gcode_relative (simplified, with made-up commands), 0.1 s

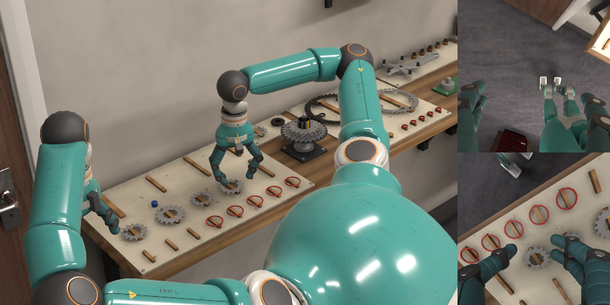R 416 -282 931, 1 1 -100, 76 65 1, 45, tips 0 -32 145, 12 31 147, -12 30 147. L 399 252 1105, 0 0 -100, 0 -100 0, 126, tips 0 75 145, 12 -74 147, -12 -74 147. Base. Camera -331 964 1913, 44 -72 -53, -87 -50 -5

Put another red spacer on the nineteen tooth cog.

T1 G91 G1 X2.7 Y21.4 Z-5.8 A-0.1 B0.1 C-2.2 S45.9
